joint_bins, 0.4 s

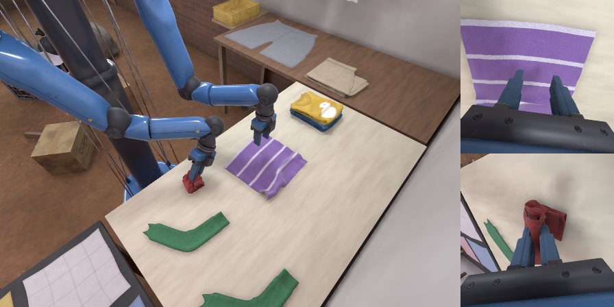R joints -55 25 59 -21 -111 51, 370 67 802, 2 -56 -83, -2 83 -56, 15. L joints 22 8 99 0 -107 -22, 453 366 852, 0 0 -100, 0 100 0, 44. Torso joints 707. Base. Camera 833 -165 1566, -46 42 -78, 70 72 -2

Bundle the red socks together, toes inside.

134 111 180 150 129 121 75 128 128 128 128 128 128 119 128 128 128 128
